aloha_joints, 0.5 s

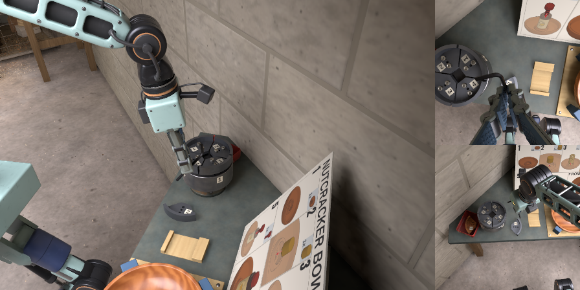R joints 7 15 27 104 -10 53 8, 502 138 167, 17 4 -99, 28 -96 1, 4. Torso joints 242. Base. Camera 670 -415 674, -14 77 -62, 99 16 -1
[0.120, 0.268, 0.479, 1.820, -0.173, 0.917, 0.145, 0.03, 0.242, 0.000, 0.000, 0.000]

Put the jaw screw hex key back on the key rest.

[0.127, 0.708, 0.370, 1.341, -0.152, 1.504, 0.226, 0.00, 0.242, 0.000, 0.000, 0.000]
